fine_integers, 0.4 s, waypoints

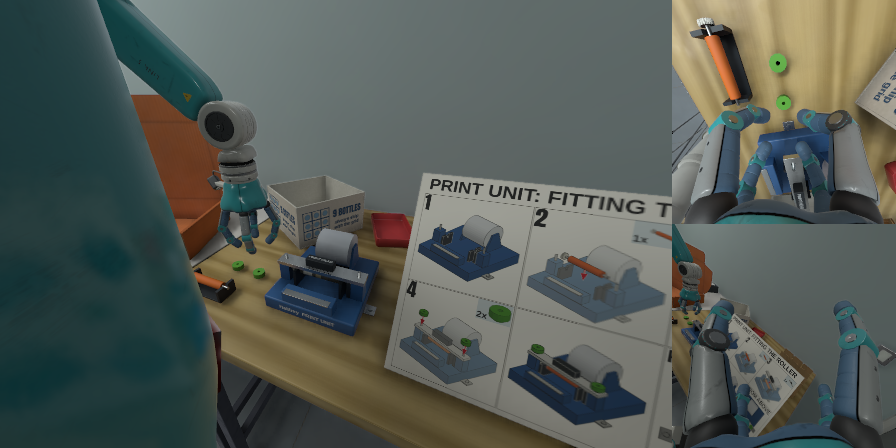R 429 -166 422, 40 91 -7, 85 -40 -36, 126, tips 0 -73 123, 72 0 123, 0 72 123, -72 0 123. L 221 487 97, 1 0 -100, 40 92 0, 44, tips 0 28 123, 29 0 123, 0 -29 124, -29 0 123. Base. Head 54 27. Camera 129 75 334, 52 72 -46, 81 -59 0
42936,-16562,42230,-16519,-6930,-12068,12610,0,-7257,12321,7237,0,12328,0,7237,12328,-7237,0,12328,22133,48740,9686,6404,30663,31,4372,0,2810,12327,2898,0,12310,0,-2902,12362,-2867,0,12325,0,0,0,9443,4758

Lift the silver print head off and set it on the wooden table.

43013,-16631,42181,-16519,-6926,-12064,12610,0,-7253,12323,7235,0,12329,0,7235,12329,-7235,0,12329,22851,47624,12849,6205,30733,28,4358,0,2863,12263,2898,0,12251,0,-2886,12367,-2933,0,12314,0,0,3,9415,4728
